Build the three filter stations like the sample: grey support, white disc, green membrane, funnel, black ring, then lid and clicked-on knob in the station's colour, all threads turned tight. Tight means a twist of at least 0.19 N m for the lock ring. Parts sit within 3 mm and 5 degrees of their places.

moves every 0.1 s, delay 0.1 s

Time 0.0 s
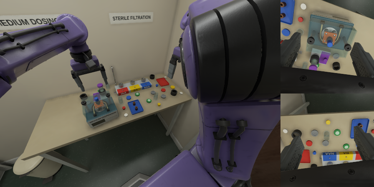C544 R548567352500600500413500450094e523511272 L446572335500600500413500450094e437527252

hold
R500497500 L500497500
R500491500e500491500 L500491500e500491500
R500481500e500482500 L500481500e500482500
R500472500e501474500 L500472500e500474500
R500467499e501470500 L500466499e501471501
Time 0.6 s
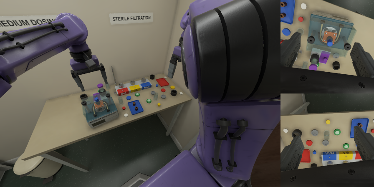C544 R548566352500600500413500450094e524511272 L446572335500600500413500450094e437527252

R500466499e501470499 L500466499e501471501
R500468499e501470500 L500468500e501471500
R500470500e500471500 L500471500e500471500
R500475500e499471501 L500476500e499471500
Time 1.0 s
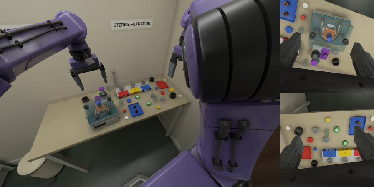C544 R548565352500600500413500450094e524511272 L446571335500600500413500450094e437527253

R500483500e498478501 L500484500e499476499
hold
hold
hold
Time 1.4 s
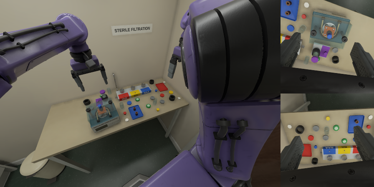C544 R548566352500600500413500450094e523511272 L446572335500600500413500450094e437527253

L500499500
hold
hold
B502500499
B509500493
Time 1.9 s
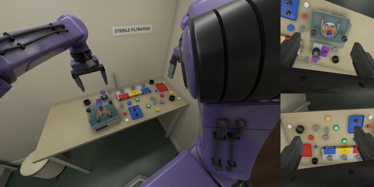C544 R548567352500600500413500450094e523511272 L446572335500600500413500450094e437527252

B521500483
B534499471
R499503506 L499503506 B545498461
L499503507 B555498454
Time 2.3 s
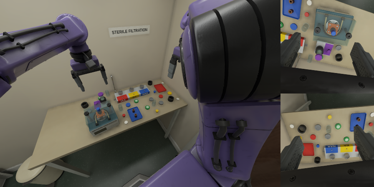C544 R548566352500600501413500450094e522511275 L445572336500600501413500450094e436527257

B563497450
L501500502 B568497445
R501500500 B569496442
B569496444
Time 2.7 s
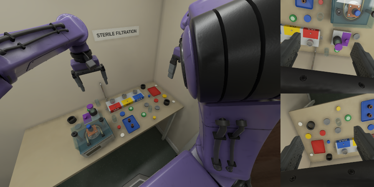C544 R548567352500600500413500450094e524511272 L446572336500600500413500450094e437527253

B566497446
B561497452
B552498457
B543498464
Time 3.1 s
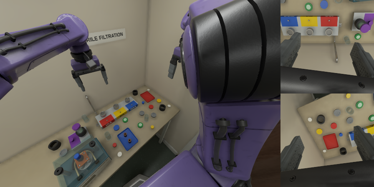C544 R549567352500600500413500450094e524511271 L446573335500600500413500450094e437527252

R501498496 B531499475
B519499485
R500498496 L500498495
hold
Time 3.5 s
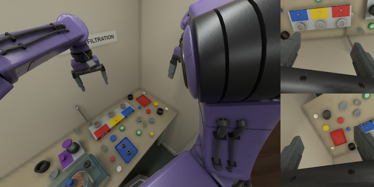C544 R549567352500600500413500450094e524511270 L446573335500600500413500450094e437527251

hold
hold
hold
L500501503
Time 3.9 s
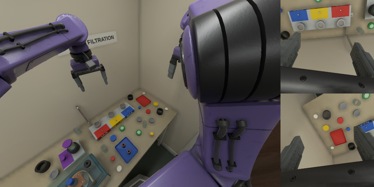C544 R548566352500600500413500450094e523511273 L446572336500600500413500450094e437527253

hold
hold
hold
R497505503500502500500 L495501493
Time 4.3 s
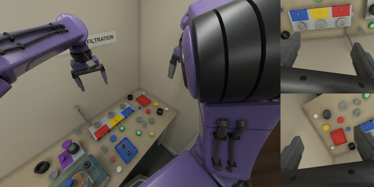C544 R548567352500600500413500450094e523511271 L446572335500600500413500450094e437527252

R494515508500505500500 L488505487500501500500
R489534514500508500500e495505513 L478519477
R485552517500511500500e495506518 L470534468500502500500
R482566518500512500500 L466547462500502500500
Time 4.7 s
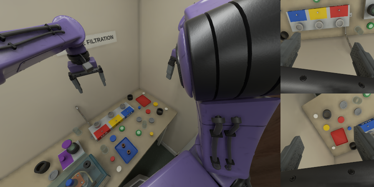C544 R547569353500600500412500453094e522511274 L444573333500600500413500451094e434524249

R481572518500513500500 L464553459500503500500
R479575517501513500500e491512529 L464555458
R478576516501513500471e492514529 L464556458500503500500
R476576511501513500500e497512529 L464556458
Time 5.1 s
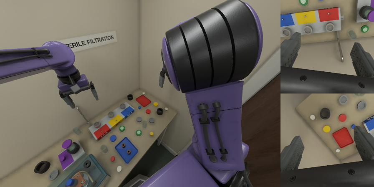C544 R541591360500600499406500466094e520515282 L432589321500600501412500453094e426518239

R475576506501513500500e495515528 L464556458500503500500
R474575498501514500500e498513526 L464556458
R475575492501514500500e496515525 L465554459499502500500
R478575486501514500500e499514525 L471546466499502500500
